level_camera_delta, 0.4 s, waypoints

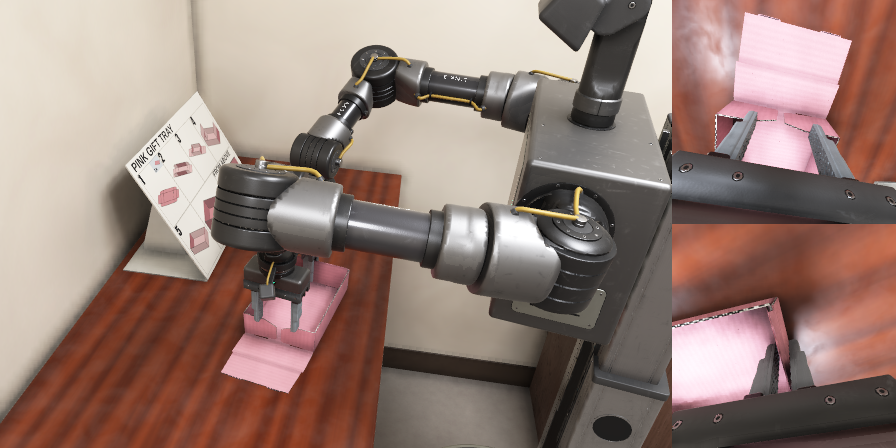R -11 808 1052, 0 100 0, 32 0 95, 14. L -69 768 854, 0 100 0, -94 0 33, 63. Base. Camera 830, 3 54 84, 100 -6 0

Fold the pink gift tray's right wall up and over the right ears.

R501500503500500500493 L500506500500500500501 B500500500
